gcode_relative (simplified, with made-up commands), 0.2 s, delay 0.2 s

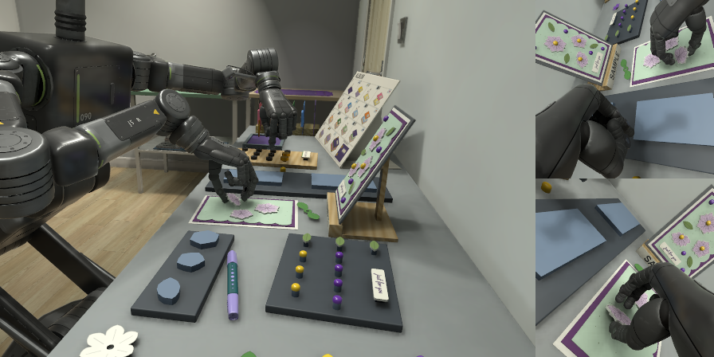R 487 -61 23, 17 2 -99, 89 42 16, 25, tips 16 24 124, 24 65 125, 6 64 125, -10 40 66, -22 39 59. L 514 127 93, 0 0 -100, -66 75 0, 0, tips 21 -44 80, 17 -48 124, 7 -44 74, -10 -40 66, -22 -39 60. Base. Camera 763 -785 325, -26 91 -32, 96 28 3

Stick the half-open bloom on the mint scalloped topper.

T1 G91 G1 X0.0 Y-1.0 Z-0.3 A-0.1 B0.2 C-0.1 S9.2
T1 M100 (thumb) -0.1 3.0 -0.7
T1 M100 (index) 0.3 -2.8 -0.2
T1 M100 (middle) 0.0 -2.0 0.1
T1 M100 (ring) 0.0 0.5 -1.5
